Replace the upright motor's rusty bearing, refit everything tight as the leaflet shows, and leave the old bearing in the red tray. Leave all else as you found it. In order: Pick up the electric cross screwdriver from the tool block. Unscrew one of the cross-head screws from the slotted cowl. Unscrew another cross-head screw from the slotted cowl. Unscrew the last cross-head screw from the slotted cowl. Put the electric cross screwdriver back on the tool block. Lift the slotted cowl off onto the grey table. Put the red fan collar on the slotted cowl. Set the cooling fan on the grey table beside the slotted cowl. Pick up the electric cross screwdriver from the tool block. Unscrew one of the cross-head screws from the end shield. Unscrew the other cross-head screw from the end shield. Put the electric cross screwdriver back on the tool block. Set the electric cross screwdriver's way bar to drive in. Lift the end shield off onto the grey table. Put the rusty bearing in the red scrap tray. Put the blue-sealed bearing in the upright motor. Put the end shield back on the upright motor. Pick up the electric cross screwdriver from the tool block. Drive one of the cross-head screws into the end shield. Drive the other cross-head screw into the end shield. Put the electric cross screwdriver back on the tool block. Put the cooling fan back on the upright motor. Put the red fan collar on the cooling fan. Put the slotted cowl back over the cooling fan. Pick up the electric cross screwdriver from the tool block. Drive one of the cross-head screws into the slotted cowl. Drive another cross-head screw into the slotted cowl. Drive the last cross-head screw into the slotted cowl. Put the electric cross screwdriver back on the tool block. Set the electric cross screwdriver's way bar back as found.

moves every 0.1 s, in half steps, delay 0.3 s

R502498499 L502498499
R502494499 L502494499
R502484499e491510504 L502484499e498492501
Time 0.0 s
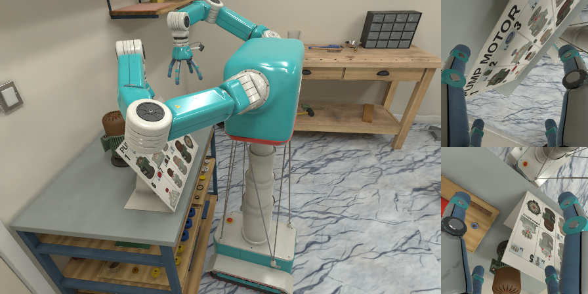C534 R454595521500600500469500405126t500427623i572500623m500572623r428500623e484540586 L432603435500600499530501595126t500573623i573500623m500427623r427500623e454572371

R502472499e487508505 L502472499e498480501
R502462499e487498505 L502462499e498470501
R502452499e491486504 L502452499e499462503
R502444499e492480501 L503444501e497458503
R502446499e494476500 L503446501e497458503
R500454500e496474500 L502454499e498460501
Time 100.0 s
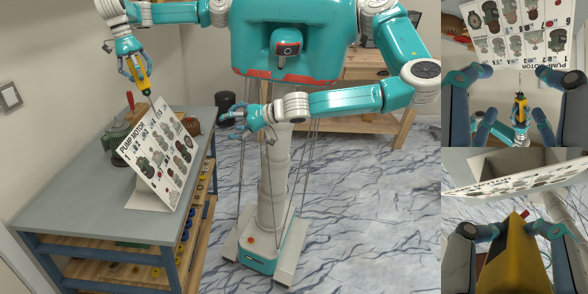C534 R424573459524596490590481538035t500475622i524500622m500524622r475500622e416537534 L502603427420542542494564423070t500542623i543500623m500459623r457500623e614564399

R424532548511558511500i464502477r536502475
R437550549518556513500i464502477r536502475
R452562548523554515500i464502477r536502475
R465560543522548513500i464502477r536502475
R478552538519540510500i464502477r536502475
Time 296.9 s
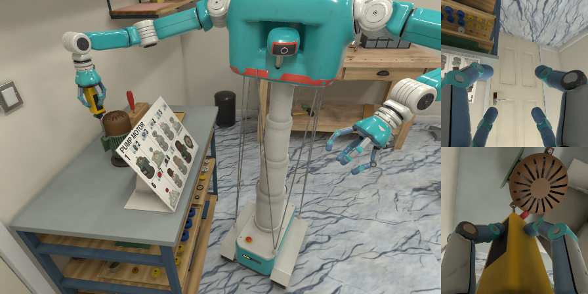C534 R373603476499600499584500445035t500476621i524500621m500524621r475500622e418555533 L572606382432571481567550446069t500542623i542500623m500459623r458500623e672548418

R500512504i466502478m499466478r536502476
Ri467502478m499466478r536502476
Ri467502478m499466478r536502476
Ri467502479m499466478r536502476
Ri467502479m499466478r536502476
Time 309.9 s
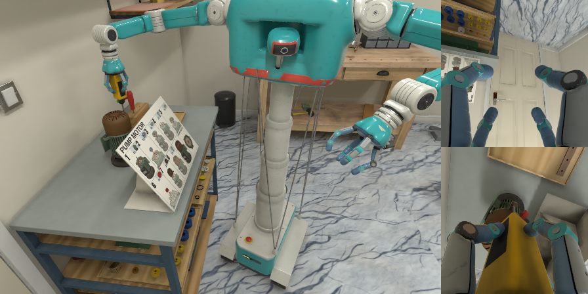C534 R385603508499600500584500446035t500475621i524500621m500524621r475500622e422548570 L572606382432571481567550446069t500542623i542500623m500459623r458500623e672548418

Ri467504479m499465477r536504475
R501512502i467504479m499465477r536504475
R501514502i467504480m499465478r536504476
Ri467504480m499465478r536504476
Ri467504480m499465477r536504476
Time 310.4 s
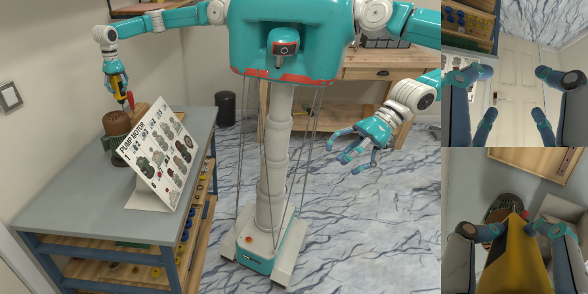C534 R385603508500600500584500446035t500475621i524500621m500524621r475500621e422548571 L572606382432571481567550446069t500542623i542500623m500459623r458500623e672548418

Ri467504480m499465477r536504476
Ri467504480m499465478r536504476
Ri467504480m498465478r536504476
R500508506502500499500i467504480m498465478r536504476
R500502506502494499500i467504480m498465478r536504476
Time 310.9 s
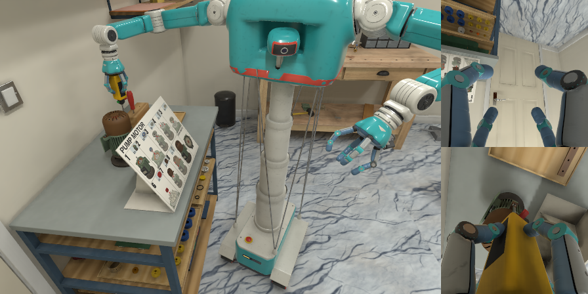C534 R385603507499600500585500447035t500475621i523500621m500524621r475500622e422548570 L572606382432571481567550446069t500542623i542500623m500459623r458500623e672548418

R500500506499492498500i467504480m498465477r536504476
R501496504499492498500i467504480m498465477r537504475
R501486504500494500500i467504479m498465477r537504474
R501476502i467504479m498465477r537504475
R502472510498504501500i467504479m498465477r537504475
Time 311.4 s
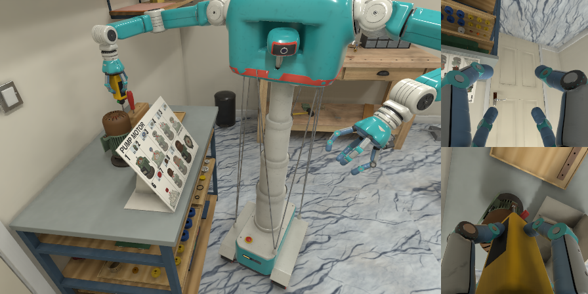C534 R385603508500600500588500452035t500475622i524500621m500524621r475500622e422547570 L571606382432571481567550446069t500542623i542500623m500459623r458500623e672548418

R504478522500510500500i467504479m499465477r536504475
R506490545500518500500i467504479m499465477r537504475
R507502566500526500500i467504479m499465477r537504475
R509510582500532500500i467504479m499465477r537504475e533486565
R509512593500536500500i467504479m499465477r536504475e538506567
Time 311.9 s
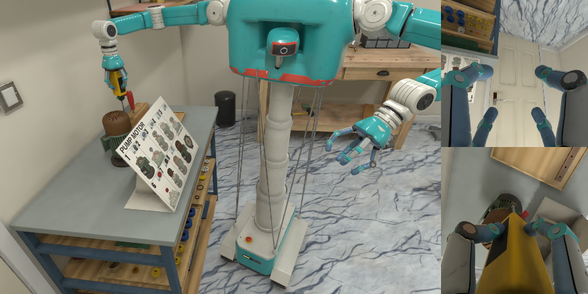C534 R385599510500600500587500451035t500475622i524500621m500524621r475500622e422544573 L571606382432571481567550446069t500542623i542500623m500459623r458500623e672548418

R510512601500540500500i467504479m499465477r536504475
R509512603500542500500i467504479m499465477r536504475
R509512603500542500500i467504479m499465477r536504475
R509512603500540500500i467504479m499465477r536504475
R506514602502540499500i467504478m499465477r536504475
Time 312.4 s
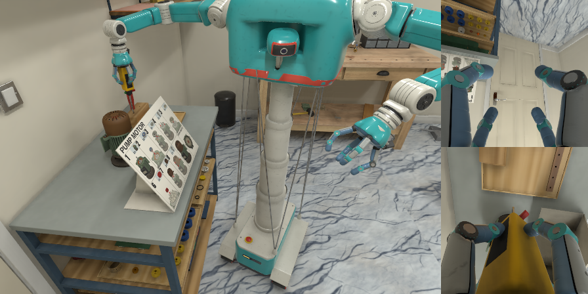C534 R387603532500600500569500427035t500475622i524500621m500524621r475500622e432542590 L571606382432571481567550445069t500542623i542500623m500459623r458500623e672548418

R502516602502542499500i467504478m499465477r536504475
R492518599500544500500i467504478m499465477r536504475
R481518597501544502500i467504478m499465477r536504475
R464522592500544500500i467504478m499465477r536504475
R452522582500542500500i467504478m499465477r536504475
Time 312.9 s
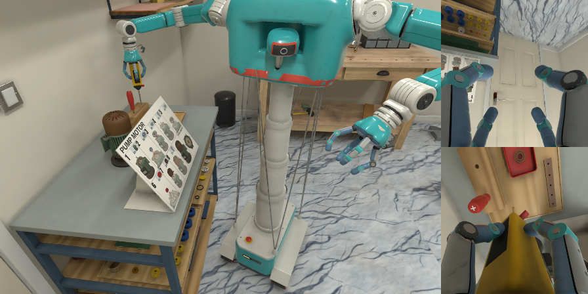C534 R389607560500600500535500406035t500475622i524500621m500524621r475500622e446548605 L571606382432571481567550445069t500542623i542500623m500459623r458500623e672548418

R451524568502536499500i467504478m499465477r536504475
R455522551503528501500i467504478m499465477r536504475
R471522530501518502500i467504478m499465477r536504475
R486520514500508500500i467504478m499465477r536504475
R495512504i467504478m499465477r536504475
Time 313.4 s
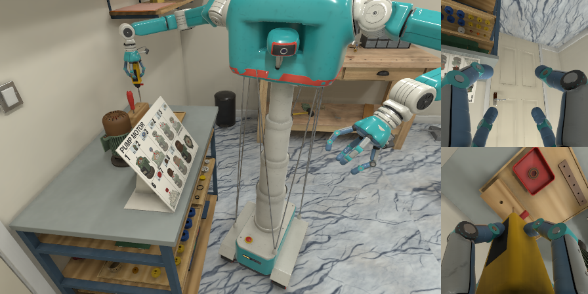C534 R379614583500600500497500400035t500475622i524500621m500524621r475500622e448552606 L571606382432571481567550445069t500542623i542500623m500459623r458500623e672548418

Ri467504478m499465477r536504475
Ri467504478m499465477r536504475
Ri467504478m499465477r536504475
Ri467504478m499465477r536504475
R501504502i467504478m499465477r536504475
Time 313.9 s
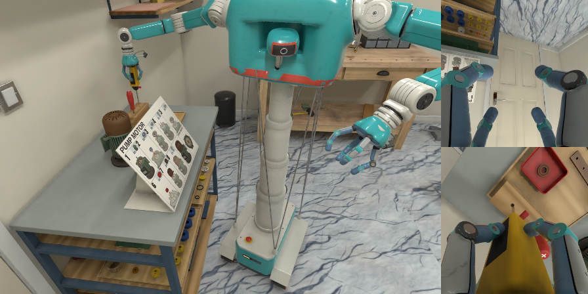C534 R375619588500600500488500401035t500475622i524500621m500524621r475500622e446555602 L571606382432571481567550446069t500542623i542500623m500459623r458500623e672548418

R499514503i467504478m499465477r536504475
R499520503i467504478m499465477r536504475
R501522502i467504478m499465477r536504475
R501530502i467504478m499465477r536504475
R501540502i467504478m499465477r536504475
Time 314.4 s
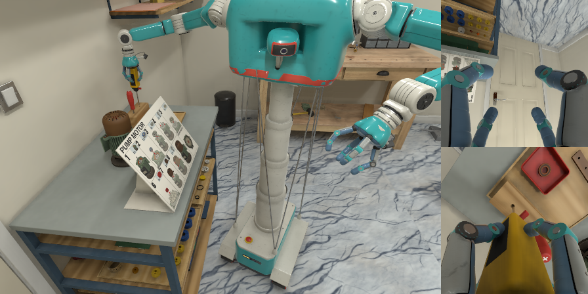C534 R375622588500600500488500401035t500475622i524500621m500524621r475500622e445556602 L571606382432571481567550446069t500542623i542500623m500459623r458500623e672548418

R500546500i467504478m499465477r536504475
R498550501t500519491i470502483m499469482r532502480
R500540500t500508497i486502495m499486495r515502494
R500524500t500499500i500500501m500500501r500500501
R500510500t500498500i502500500m500501500r499500500
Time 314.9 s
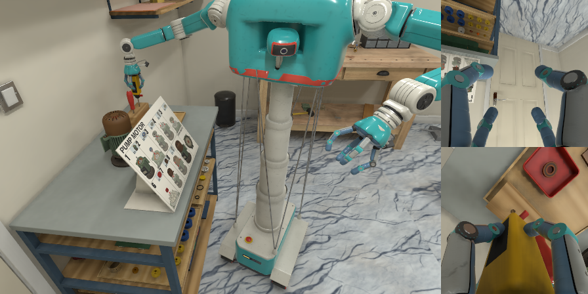C534 R375633588500600500489500401035t500475622i524500621m500524621r475500622e445562599 L571606382432571481567550445069t500542623i542500623m500459623r458500623e672548418

Rt500497500i503500500m500502500r498500500
Rt500497500i503500499m500503499r497500499
Rt500492500i509500500m500509500r492500500
Rt500493501
Rt500494501i508500501m500507501r493500501
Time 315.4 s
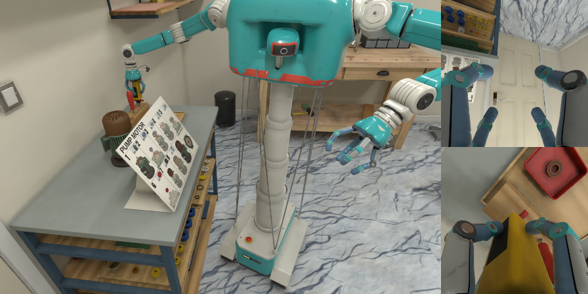C534 R374639588500600500489500401042t500472622i527500622m500527622r472500622e444565597 L571606382432571481567550446069t500542623i542500623m500459623r458500623e672548418

Rm500504501
hold
Rt500499500
hold
hold
R501492502
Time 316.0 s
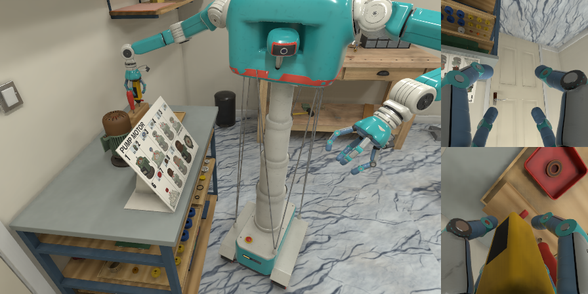C534 R374638588500600500489500401059t500464623i536500623m500536623r464500623e444565597 L571606382432571481567550446069t500542623i542500623m500459623r458500623e672548418

R501486502498500501500
R500474500
R502462499
R502446499e504464518
R501436502
R501430502
R503428501
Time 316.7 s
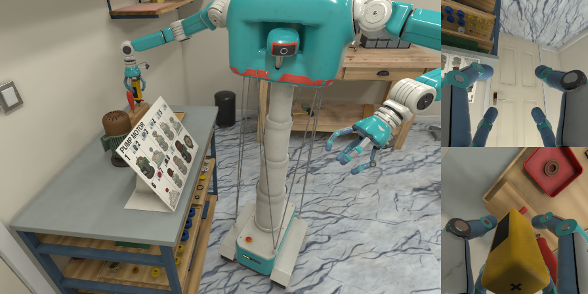C534 R374633588500600499489499401059t500463623i536500623m500536623r464500623e445563599 L571606382432571481567550446069t500542623i542500623m500459623r458500623e672548418

R509436501499502503500
R517448500496504506500t500502500i498500500m500497500r502500500
R533464498493506509500t500505500i495500500m500495500r505500500
R546478498490508512500m500495500e563512543
R559490497487512518500t500505500i495500500m500495500r505500500e586544542
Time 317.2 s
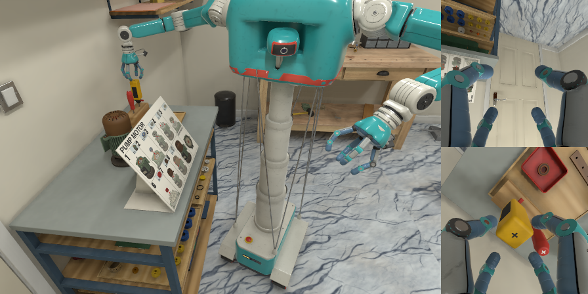C534 R375616588499600499488499401059t500463623i536500623m500536623r464500623e447552604 L571606382432571481567550446069t500542623i542500623m500459623r458500623e672548418

R568498498485514523500t500505500i495500500m500495500r505500500e608570537
R569510502483516528500t500505500i495500500m500495500r505500500e620594519
R565522508480516531500t500505500i495500500m500495500r505500500e627598502
R554536512480516533500t500505500i495500500m500495500r505500500
R542546516481516535500t500505500i495500500m500495500r505500500
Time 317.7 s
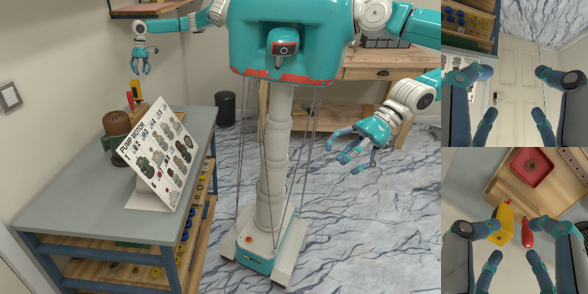C534 R388611587484598490480487403047t500470623i531500623m500530623r469500623e466560614 L571606382432571481567550445069t500542623i542500623m500459623r458500623e672548418

R531558520484514536500t500505500i495500500m500495500r505500500
R523564521484514538500t500505500i495500500m500495500r505500500
R514568520484514538500t500505500i495500500m500495500r505500500
R508568521485512535500t500505500i495500500m500495500r505500500
R497570514487510533500t500505500i495500500m500495500r505500500e534552442
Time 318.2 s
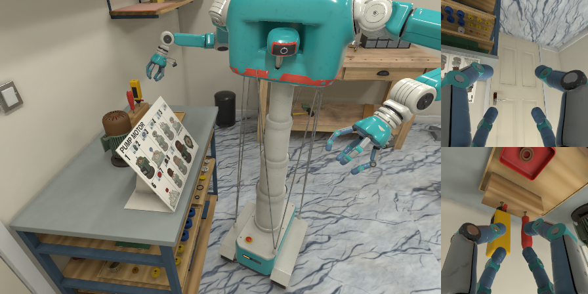C534 R401622590452585478474463411032t500477623i524500623m500523623r476500623e498581611 L572606382432571481567550445069t500542623i542500623m500459623r458500623e672548418

R483568506490508529500t500505500i495500500m500495500r505500500e509548445
R471562498492504524500t500505500i495500500m500494500r505500500e486540456
R465554492494502519500t500505500i495500500m500494500r505500500
R466544489495502515500t500505500i495500500m500494500r505500500
R473532491498500511500t500505500i495500500m500494500r505500500
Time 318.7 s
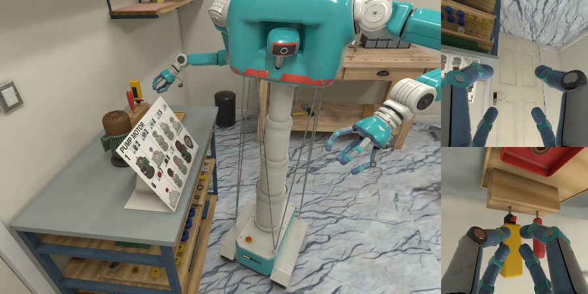C534 R400640594426562475481444419018t500485623i517500623m500517623r483500623e511596596 L572606382432571481567550446069t500542623i542500623m500459623r458500623e672548418

R481522494499500509500t500505500i495500500m500494500r506500500
R489512498t500505500i495500500m500494500r506500500
R495504498t500505500i494500500m500494499r506500500
R500500500500500500500i494500499r507500499
Rt500503499i496500498m500495498r505500498
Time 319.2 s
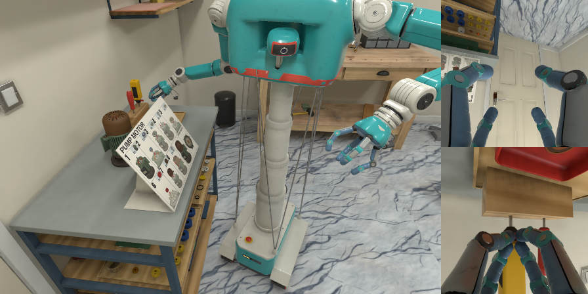C534 R392651591418550474488439422003t500492623i511500623m500509624r489500624e504603588 L571606382432571481567550446069t500542623i542500623m500459623r458500623e672548418

R500498500t500506496i491500495m500490495r509500495
Rt500506497r509500495
R494498496t500506497
R486498490500498500500i492500496
R477498483
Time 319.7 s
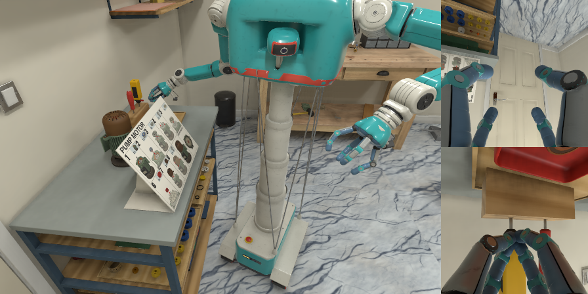C534 R392652591417550474488439422000t500494624i508500624m500506624r492500625e503603588 L572606382432571481567550446069t500542623i542500623m500459623r458500623e672548418

R471498479
R472496483
R476496488m500492496
R478498493
R482498496t500505497r508500496
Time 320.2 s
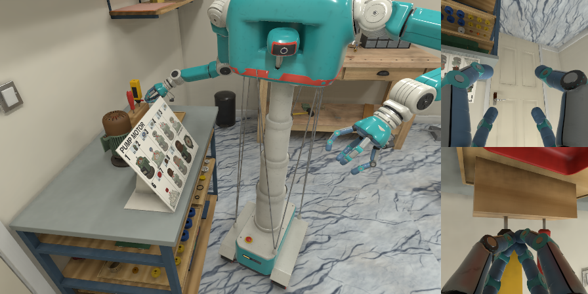C534 R386652587418550473489439422000t500495624i508500624m500506624r492500625e499604587 L571606382432571481567550446069t500542623i542500623m500459623r458500623e672548418

R483498500
R485498501
R494498502i493500496r507500496
R506500500
R521500499t500505497
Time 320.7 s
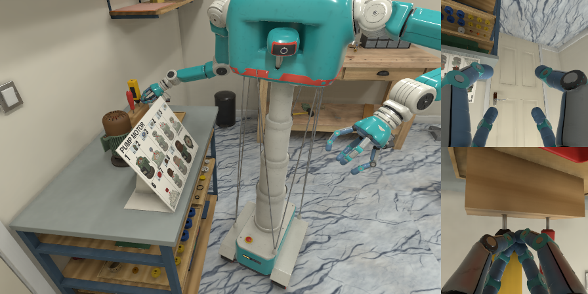C534 R381652586418550473489439422000t500494624i508500624m500506624r493500624e494604587 L572606382432571481567550446069t500542623i542500623m500459623r458500623e672548418

R533498496
R533498496r507500496
R523498500
R511498500t500504497
Rm500493496
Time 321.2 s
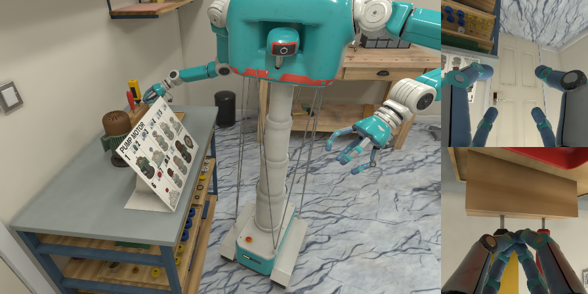C534 R386652586418550473489439422000t500494624i508500624m500506624r492500624e497604587 L571606382432571481567550446069t500542623i542500623m500459623r458500623e672548418

hold
hold
R506488500500498496500t500502498i495500497m500495496r504500497
R512474498504498488500t500489501i509500500m500509500r491500500
R524454495507494480500t500471501i527500501m500528501r473500501
R536436493511490472500t500464500i532500500m500531500r467500500
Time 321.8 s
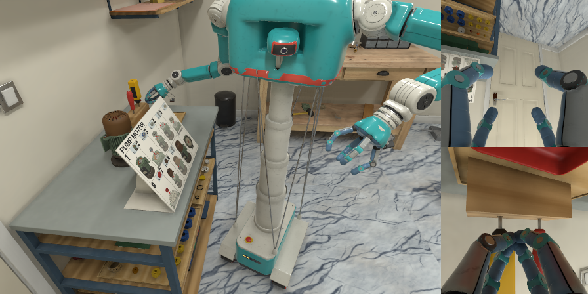C534 R388652585418550473489439422000t500494623i508500624m500506624r492500624e500604587 L572606382432571481567550446069t500542623i542500623m500459623r458500623e672548418

R547420493514486463500t500473499i528500500m500531499r471500500
R550410492516486458500m500519499r483500499
R548418493516488462500m500510499r493500499
R542432493514488469500t500499500i503500499e483448547
R529450493511490477500
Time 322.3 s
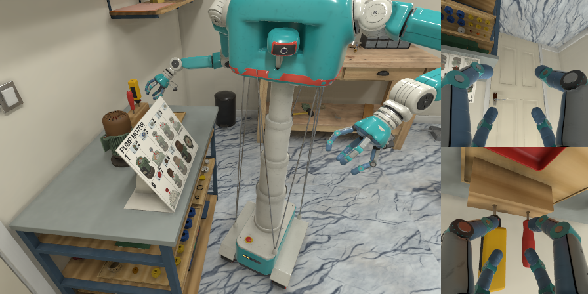C534 R396639584432568472482449416058t500461624i535500624m500532624r464500624e505595598 L572606382432571481567550446069t500542623i542500623m500459623r458500623e672548418

R516470496505494485500
R507484497
R502494499501498497500t500501500i499500500m500499500r501500500
hold
R500498500500500500500
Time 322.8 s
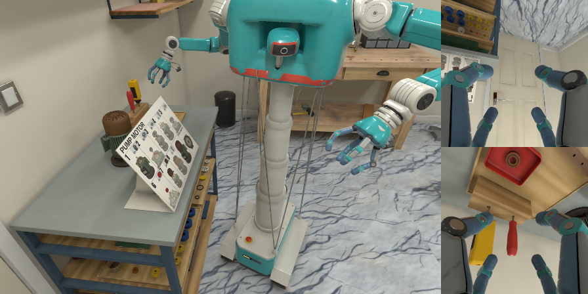C534 R406624583455586477479464409071t500457623i542500623m500542623r458500623e502582610 L572606382432571481567550446069t500542623i542500623m500459623r458500623e672548418

R500498500
hold
hold
hold
hold
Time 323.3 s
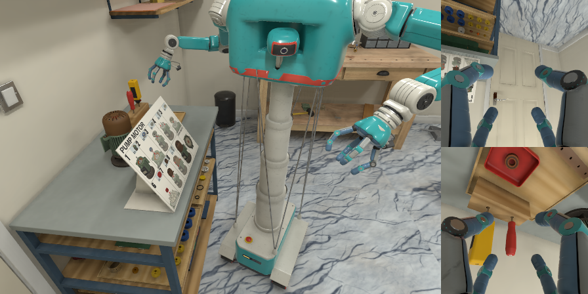C534 R407623583456587477479465409070t500458623i542500623m500542623r458500623e501582610 L571606382432571481567550445069t500542623i542500623m500459623r458500623e672548418

hold
hold
hold
hold
hold
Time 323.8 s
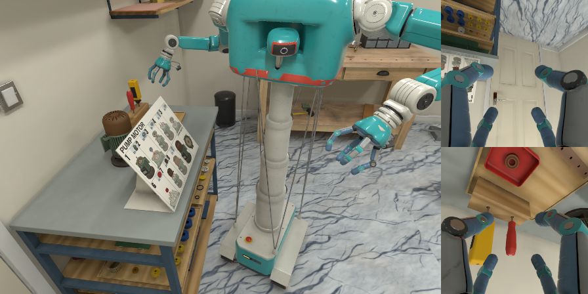C534 R407623583456587477479465409070t500458623i542500623m500542623r458500623e501582610 L571606382432571481567550445069t500542623i542500623m500459623r458500623e672548418

done
